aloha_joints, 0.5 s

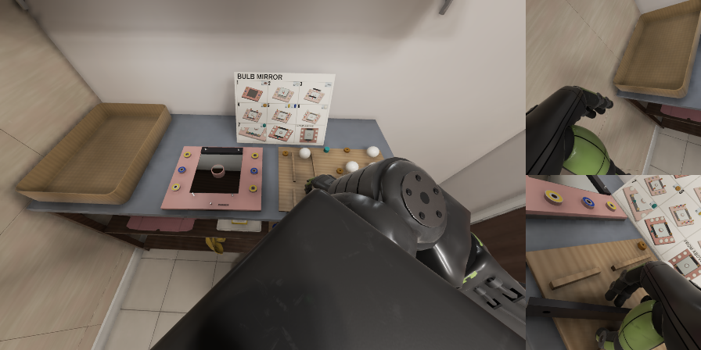R joints -66 13 40 135 48 -37 -7, 163 -404 33, 12 0 -99, 97 -22 12, 35, tips 15 22 124, 23 73 125, 6 72 125, -10 40 66, -22 39 59. L joints 114 62 -73 111 86 -97 48, 440 274 450, 0 0 -100, -100 0 0, 96, tips 15 12 123, 21 -106 124, 4 -106 125, -13 -107 122, -28 -104 102. Torso joints 460. Base. Head -44 55. Camera 71 -50 618, 41 -40 -82, -69 -72 0
[1.994, 1.081, -1.282, 1.933, 1.508, -1.695, 0.835, 1.00, 0.015, 0.012, 0.123, 0.021, -0.106, 0.124, 0.004, -0.106, 0.125, -0.013, -0.107, 0.122, -0.028, -0.104, 0.102, -1.157, 0.225, 0.692, 2.362, 0.838, -0.637, -0.122, 0.37, 0.015, 0.022, 0.124, 0.023, 0.073, 0.125, 0.006, 0.072, 0.125, -0.010, 0.040, 0.066, -0.022, 0.039, 0.059, 0.460, 0.000, 0.000, 0.000, -0.768, 0.961]

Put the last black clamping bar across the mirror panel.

[1.996, 1.080, -1.281, 1.932, 1.508, -1.696, 0.834, 1.00, 0.015, 0.012, 0.123, 0.021, -0.106, 0.124, 0.004, -0.106, 0.125, -0.013, -0.107, 0.122, -0.028, -0.104, 0.102, -1.160, 0.268, 0.772, 2.248, 1.415, -0.686, -0.830, 0.20, 0.015, 0.030, 0.124, 0.023, 0.063, 0.125, 0.006, 0.063, 0.125, -0.010, 0.040, 0.066, -0.021, 0.039, 0.060, 0.459, 0.000, 0.000, 0.000, -0.765, 0.961]
